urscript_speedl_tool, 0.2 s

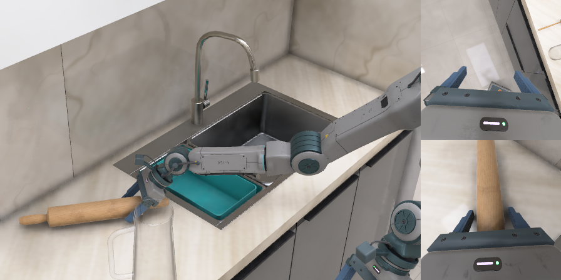R -191 1320 1529, -67 72 -16, -24 0 97, 78. L 283 943 820, -40 90 -18, -41 0 91, 110. Camera 1342, 2 57 82, 100 -3 0

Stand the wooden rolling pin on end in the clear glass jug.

speedl(in_tool([0.000, 0.000, 0.000, 0.00, 0.00, 0.00]), a=5) # right
rq_move(147) # right
speedl(in_tool([0.000, 0.000, 0.000, 0.00, 0.00, 0.00]), a=5) # left
rq_move(0) # left
